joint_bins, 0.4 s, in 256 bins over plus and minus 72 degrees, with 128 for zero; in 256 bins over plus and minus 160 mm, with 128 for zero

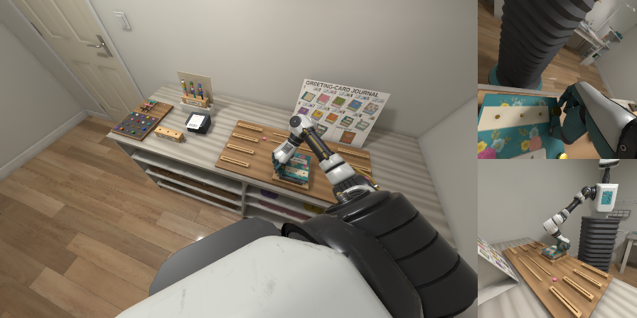R joints 7 44 89 80 -104 -98, 338 -390 81, 0 0 -100, -25 97 0, 10, tips 17 29 107, 18 64 108, 6 43 74, -10 40 66, -21 39 59. Torso joints 441. Base. Head -25 55. Camera 57 -36 733, 52 -24 -82, -42 -91 0

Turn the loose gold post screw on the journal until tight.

93 154 150 142 198 187 0 129 135 124 130 120 123 128 128 126 128 128 126 128 128 126 128 128 128 128 128 128
